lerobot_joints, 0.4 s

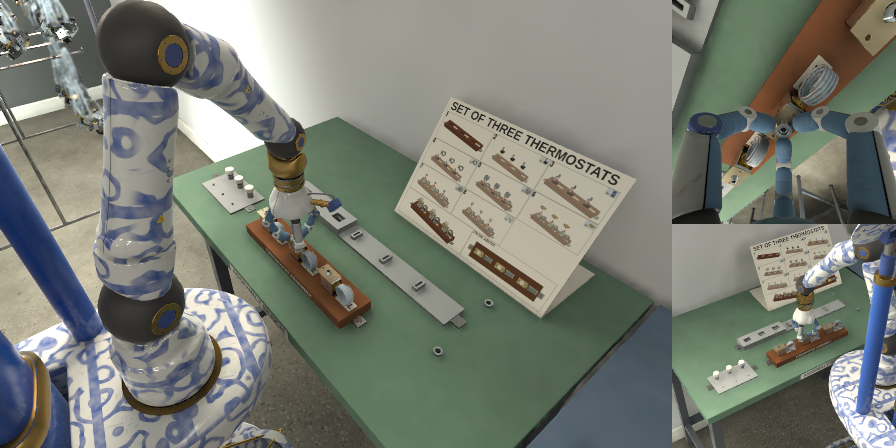R joints -28 14 4 127 -1 39 -165, 358 184 912, 0 1 -100, -95 -31 0, 22, tips 0 -19 132, 17 9 132, -16 9 132. Torso joints 513. Base. Camera 124 -490 1559, 34 68 -65, 89 -46 -2
{"j1.pos": -27.8, "j2.pos": 14.0, "j3.pos": 4.0, "j4.pos": 126.8, "j5.pos": -1.1, "j6.pos": 39.0, "j7.pos": -165.2, "grip.pos": 15, "thumb_x.pos": 0.0, "thumb_y.pos": -18.8, "thumb_z.pos": 132.0, "index_x.pos": 16.6, "index_y.pos": 9.2, "index_z.pos": 132.4, "middle_x.pos": -16.4, "middle_y.pos": 9.1, "middle_z.pos": 132.3, "t1.pos": 513.3, "forward.pos": 0.0, "left.pos": 0.0, "turn_left.pos": 0.0}

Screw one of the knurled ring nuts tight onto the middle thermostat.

{"j1.pos": -28.4, "j2.pos": 13.8, "j3.pos": 3.6, "j4.pos": 127.0, "j5.pos": -1.0, "j6.pos": 39.0, "j7.pos": -162.0, "grip.pos": 7, "thumb_x.pos": 0.0, "thumb_y.pos": -12.2, "thumb_z.pos": 132.1, "index_x.pos": 11.1, "index_y.pos": 6.4, "index_z.pos": 132.5, "middle_x.pos": -10.9, "middle_y.pos": 6.3, "middle_z.pos": 132.3, "t1.pos": 513.3, "forward.pos": 0.0, "left.pos": -0.1, "turn_left.pos": 0.0}
